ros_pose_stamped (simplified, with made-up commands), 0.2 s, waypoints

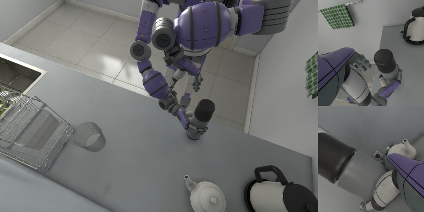R 461 231 154, -22 97 10, 97 21 10, 47, tips 15 13 125, 21 78 123, 4 71 125, -12 76 121. L 449 92 333, 29 1 -96, 51 -85 14, 90, tips 15 6 124, 21 -99 125, 4 -99 125, -12 -100 122. Camera 814 129 835, -45 -16 -88, -38 92 2
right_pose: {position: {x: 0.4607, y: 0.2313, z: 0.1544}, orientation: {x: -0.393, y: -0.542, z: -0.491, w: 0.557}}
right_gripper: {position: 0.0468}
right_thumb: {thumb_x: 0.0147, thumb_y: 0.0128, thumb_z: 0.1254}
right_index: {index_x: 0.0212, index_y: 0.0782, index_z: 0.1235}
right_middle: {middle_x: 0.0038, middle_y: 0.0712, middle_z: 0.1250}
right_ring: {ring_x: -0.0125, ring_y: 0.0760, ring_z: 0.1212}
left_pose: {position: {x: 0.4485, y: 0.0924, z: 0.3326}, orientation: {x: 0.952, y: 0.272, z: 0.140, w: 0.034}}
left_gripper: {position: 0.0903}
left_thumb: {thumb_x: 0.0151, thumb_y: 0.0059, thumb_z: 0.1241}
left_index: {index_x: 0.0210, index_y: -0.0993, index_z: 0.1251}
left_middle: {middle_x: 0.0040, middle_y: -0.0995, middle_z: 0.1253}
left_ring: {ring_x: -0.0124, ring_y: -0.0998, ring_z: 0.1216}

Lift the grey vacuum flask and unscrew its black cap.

right_pose: {position: {x: 0.4765, y: 0.1507, z: 0.1597}, orientation: {x: -0.338, y: -0.595, z: -0.503, w: 0.528}}
right_gripper: {position: 0.0323}
right_thumb: {thumb_x: 0.0171, thumb_y: 0.0602, thumb_z: 0.1147}
right_index: {index_x: 0.0206, index_y: 0.0474, index_z: 0.1165}
right_middle: {middle_x: 0.0042, middle_y: 0.0518, middle_z: 0.1172}
right_ring: {ring_x: -0.0123, ring_y: 0.0661, ring_z: 0.1196}
left_pose: {position: {x: 0.4482, y: 0.0927, z: 0.3322}, orientation: {x: 0.952, y: 0.272, z: 0.140, w: 0.034}}
left_gripper: {position: 0.0902}
left_thumb: {thumb_x: 0.0152, thumb_y: 0.0060, thumb_z: 0.1241}
left_index: {index_x: 0.0210, index_y: -0.0991, index_z: 0.1257}
left_middle: {middle_x: 0.0040, middle_y: -0.0993, middle_z: 0.1253}
left_ring: {ring_x: -0.0125, ring_y: -0.1005, ring_z: 0.1216}
